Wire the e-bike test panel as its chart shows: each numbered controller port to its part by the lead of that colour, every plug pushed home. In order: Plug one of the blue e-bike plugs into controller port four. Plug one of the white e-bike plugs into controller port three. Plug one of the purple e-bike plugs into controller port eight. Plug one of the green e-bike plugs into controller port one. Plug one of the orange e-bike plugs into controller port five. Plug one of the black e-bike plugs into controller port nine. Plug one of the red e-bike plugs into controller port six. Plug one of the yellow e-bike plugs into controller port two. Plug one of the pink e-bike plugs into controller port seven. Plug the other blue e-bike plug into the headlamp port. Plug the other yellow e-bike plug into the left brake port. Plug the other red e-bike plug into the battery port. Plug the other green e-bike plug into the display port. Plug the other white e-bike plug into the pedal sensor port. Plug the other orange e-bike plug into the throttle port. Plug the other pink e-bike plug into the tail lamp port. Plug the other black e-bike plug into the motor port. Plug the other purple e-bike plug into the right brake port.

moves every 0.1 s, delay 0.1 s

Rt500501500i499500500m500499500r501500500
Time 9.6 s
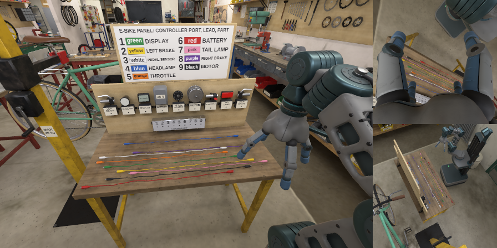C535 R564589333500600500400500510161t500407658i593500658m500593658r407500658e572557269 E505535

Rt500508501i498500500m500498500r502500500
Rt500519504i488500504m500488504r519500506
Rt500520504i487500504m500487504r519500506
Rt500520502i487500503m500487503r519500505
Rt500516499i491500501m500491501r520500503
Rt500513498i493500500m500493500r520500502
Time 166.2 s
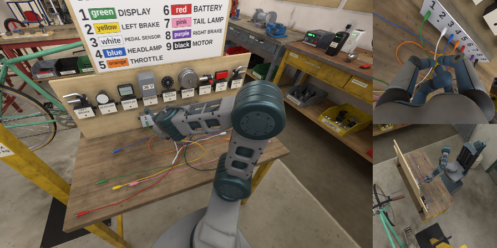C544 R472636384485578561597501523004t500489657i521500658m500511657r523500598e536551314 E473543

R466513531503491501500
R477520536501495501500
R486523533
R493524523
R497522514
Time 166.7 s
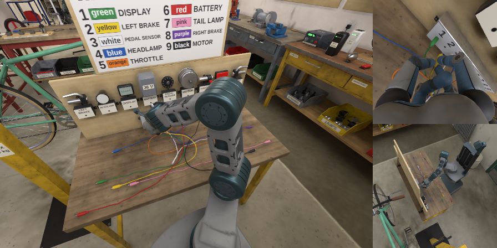C544 R457645399478576561594500535004t500489657i521500658m500511657r523500598e519554323 E473543

R500513506
hold
hold
hold
hold
hold
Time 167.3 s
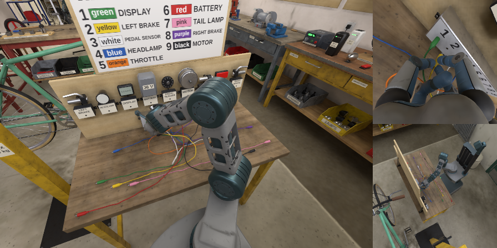C544 R457650401477576561594500535004t500489657i521500658m500511657r523500598e514556326 E473543

hold
R501500501
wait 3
R500500500502500501500
R499500501504500501500
R499500501504501501500
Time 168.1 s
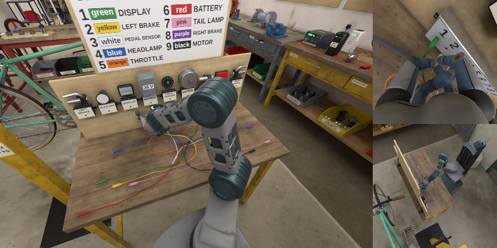C544 R457650402477575562594500535004t500489657i521500658m500511657r523500598e515556326 E473543

R499501501504501501500
R499501501504500501500
R499500501504500501500
R499500501504501502500
R499500501504501502500e498504499
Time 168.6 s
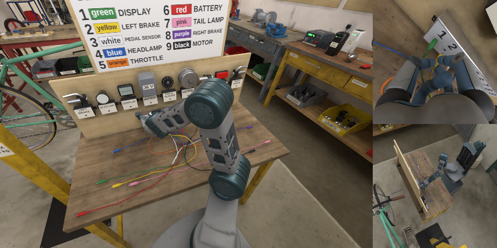C544 R457650403476570568594500534004t500489657i521500658m500511657r523500598e513556326 E473543

R499501502504500501500
R500501502504500501500
hold
hold
hold
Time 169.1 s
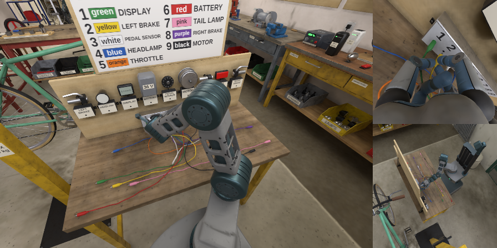C544 R456650403475565572594500533004t500489657i521500658m500511657r523500598e511557326 E473543

hold
R499500502499501500500
R498500505
R498500505
R498500504
hold
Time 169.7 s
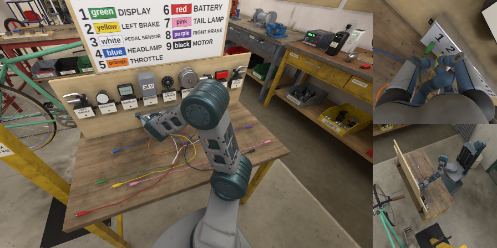C544 R456650405476566571595500532004t500489657i521500658m500511657r523500598e511558327 E473543

hold
hold
R500500503i501500500
R499500506
R498499507
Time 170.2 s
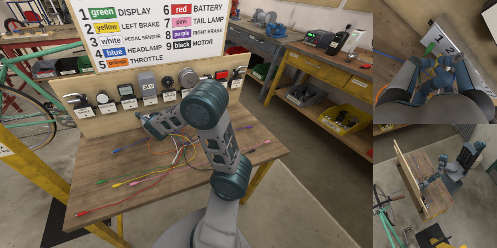C544 R455650406476566571595500533003t500489657i521500658m500511657r523500598e510558327 E473543

R497499508
R497500509
R497500510
R498500510501501501500
R499500507
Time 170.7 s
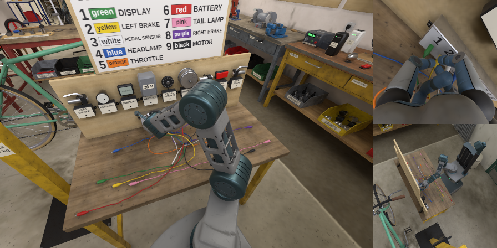C543 R455650408476566571595500533003t500489657i522500658m500511656r523500598e509558329 E473543

hold
hold
R500499502
R502499498
R502499494
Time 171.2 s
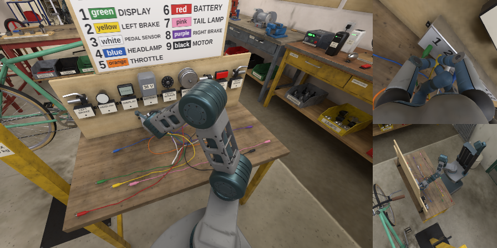C544 R455650408476566571595500532004t500489657i522500658m500511657r523500598e509558329 E473543

R503500491500500500500
R504500489
R504500490
hold
hold
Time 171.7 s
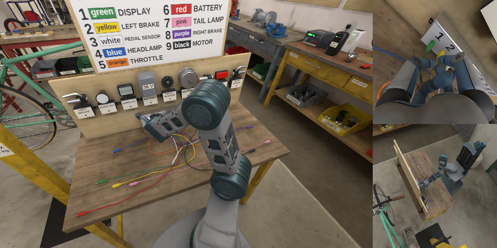C544 R456650403476566571595500532003t500489657i522500658m500511656r523500598e511557326 E473543

hold
R500500499
Rt500495500i508500499m500505501
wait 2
Ri510500500
Ri511500500
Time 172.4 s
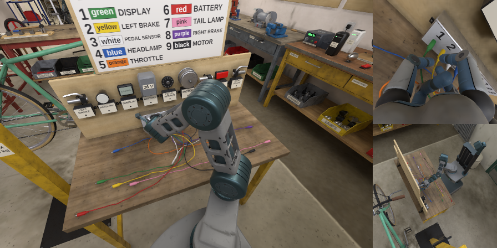C544 R456650403476566571595500532011t500485657i529500657m500515657r523500598e511557326 E473543

Ri512500500
Ri511500500
hold
hold
hold
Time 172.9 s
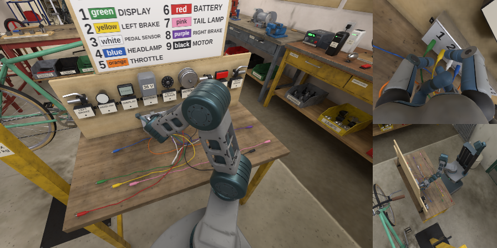C544 R457650403476566571595500532012t500484657i543500657m500516657r523500598e511557326 E473543

R501490494
R503481487499498499500
R503479479497493498500
R502484475494488497500
R499491473493485495500
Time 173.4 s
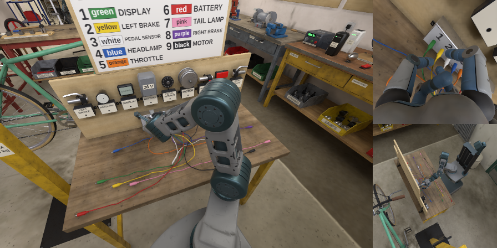C544 R457644398474567569593499536012t500484657i545500657m500516657r523500598e518554322 E473543

R498497474492483494500
R496501475492483494500
R497501477493483494500
R497501476493483494500
R496501475493483493500
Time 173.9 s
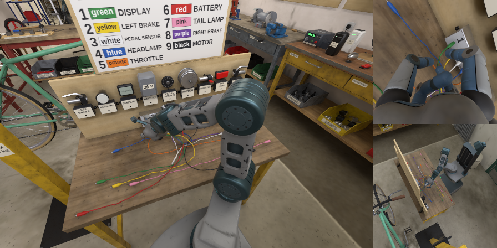C544 R456642384463578551579497562012t500484657i545500657m500516657r523500598e530552317 E473543

R496501476494483493500
R496502476495483492500
R496501476495483492500
R495501475496483492500
R496501475496484491500
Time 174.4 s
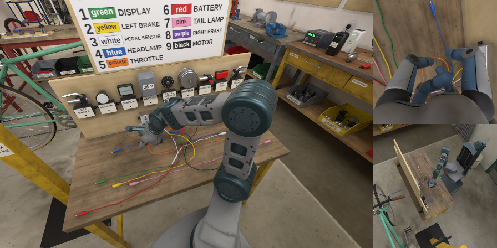C544 R454643370462587531555495583012t500484657i545500657m500516657r523500598e532552316 E473543

R495501475497484491500
R495502475497483491500
R495502475498483491500
R495501475499484491500
R495501474499484491500
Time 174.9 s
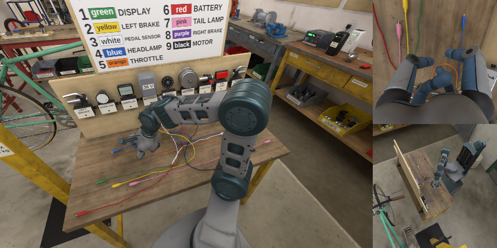C544 R452644357469594516527492596012t500484657i545500657m500516657r523500598e530552317 E473543

R495502474499484490500
R495502474500483490500
R494502473501483491500
R495501473502484491500
R495502473503484491500
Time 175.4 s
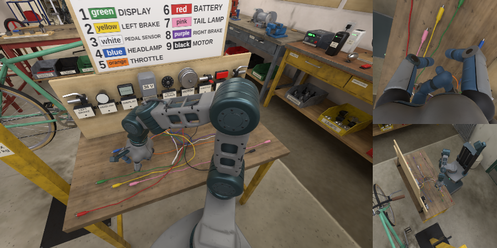C544 R449644343482598509495490599012t500484657i545500657m500516657r523500598e524552317 E473543

R495504475503484492500
R495513480502487493500
R495523486502491494500
R496527493501495497500
R498524499
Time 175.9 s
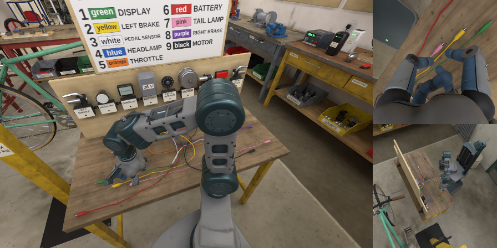C544 R447650331493599510469488594012t500484657i545500657m500516657r523500598e515552317 E473543

R500514502
hold
hold
hold
hold
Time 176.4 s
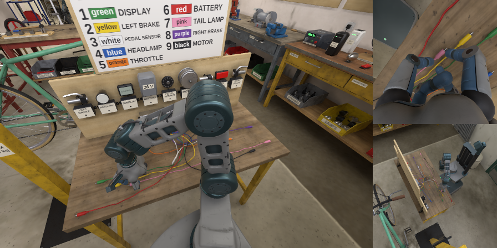C544 R446657331494599510468488594012t500484657i545500657m500516657r523500598e511553317 E473543

hold
hold
R499500500
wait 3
R500501500497500498500
R499503501494500497500
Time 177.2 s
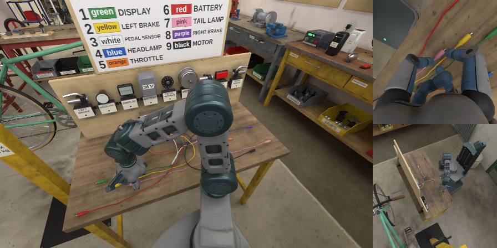C544 R446657331493599510468488594012t500484657i545500657m500516657r523500598e511553317 E473543

R499504502493500496500
R499503503492500496500
R499503502492500496500
R499504502492500497500
R498504502492499497500
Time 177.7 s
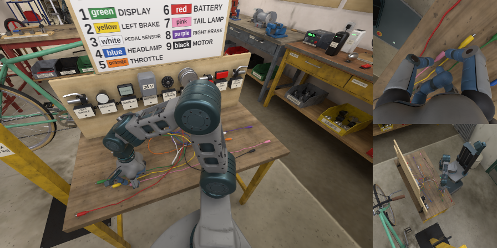C544 R446658332500600498467502595012t500484657i545500657m500516657r523500598e505555320 E473543

R499504502492499496500
R499506502493500497500
R499508501494500498500
R500509501e494507507
R500508500499500499500
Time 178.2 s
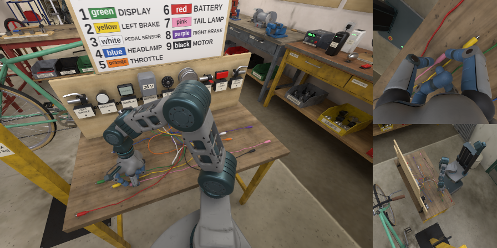C544 R445661332506599485467516593012t500484657i545500657m500516657r523500598e499557325 E473543

R501505499
hold
Ri499500500
hold
hold
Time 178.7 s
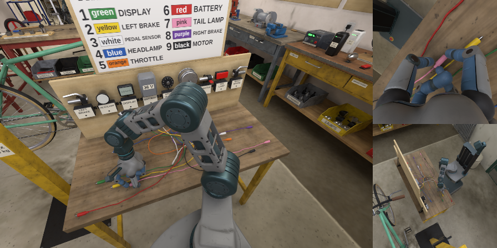C544 R445664332506599484467517593012t500484657i545500657m500516657r523500598e498559326 E473543

hold
Rt500502500m500498499
hold
hold
Rt500502500i499500501m500498500
Rt500502500
